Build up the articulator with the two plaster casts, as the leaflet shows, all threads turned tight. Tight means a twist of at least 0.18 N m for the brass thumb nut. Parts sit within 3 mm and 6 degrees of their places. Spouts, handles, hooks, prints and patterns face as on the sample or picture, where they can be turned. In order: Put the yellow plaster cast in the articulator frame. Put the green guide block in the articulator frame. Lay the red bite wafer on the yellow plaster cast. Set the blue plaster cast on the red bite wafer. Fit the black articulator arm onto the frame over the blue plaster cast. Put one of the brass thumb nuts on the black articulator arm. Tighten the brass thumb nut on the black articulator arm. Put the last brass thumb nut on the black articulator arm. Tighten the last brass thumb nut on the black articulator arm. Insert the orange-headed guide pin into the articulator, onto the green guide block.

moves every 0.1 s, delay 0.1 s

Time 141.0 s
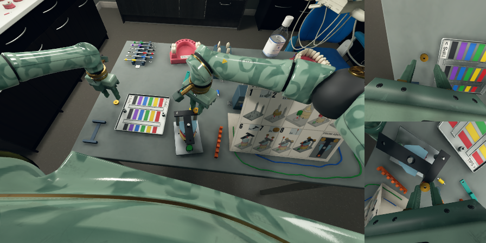C560 R513619332500600501432500573024e574551293 L421634361500600500597500475046e387552302 E515560

R498501498499552500500
R497501498500552500500
R497501498500553500500
R497501499500553500500
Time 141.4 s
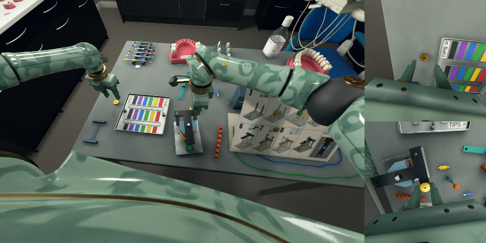C560 R513619332500600500503500600024e574556292 L421634361500600500597500475046e387552302 E515560

R498501499500541500500
R498501499500520501500
R498501499500494501510
R498501499500469501500
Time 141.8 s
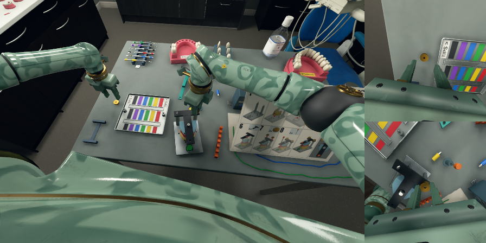C560 R513619331500600500557500582024e574560291 L421634361500600500597500475046e387552302 E515560

R498501499500453501500
R497501499500448501500e501492502
R497501499500447501500
R497501499499447501500
